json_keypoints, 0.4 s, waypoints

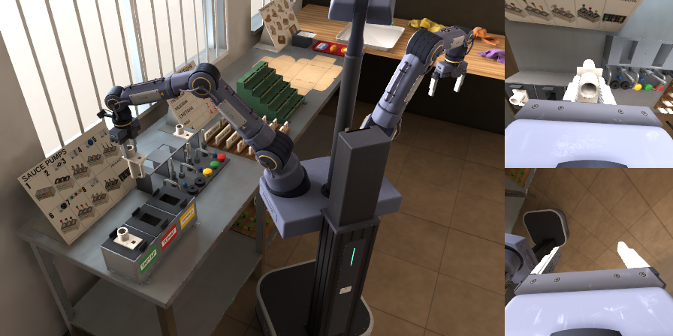R 182 -566 377, 0 0 -100, 0 -100 0, 110. L 292 680 269, 1 -3 -100, 71 -71 3, 33. Base. Camera -1102 655 1232, 75 -24 -62, -30 -95 0
{"right": {"points": [182.7, -566.2, 497.0, 182.5, -501.1, 377.0, 182.5, -631.1, 376.9]}, "left": {"points": [290.4, 682.8, 389.2, 310.4, 660.9, 269.9, 272.8, 698.6, 268.6]}, "base": [0.0, 0.0, 0.000]}

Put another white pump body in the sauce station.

{"right": {"points": [182.1, -566.2, 497.1, 182.0, -501.0, 377.2, 182.0, -631.0, 377.0]}, "left": {"points": [140.7, 686.7, 403.5, 157.2, 666.5, 284.5, 127.3, 696.4, 282.8]}}
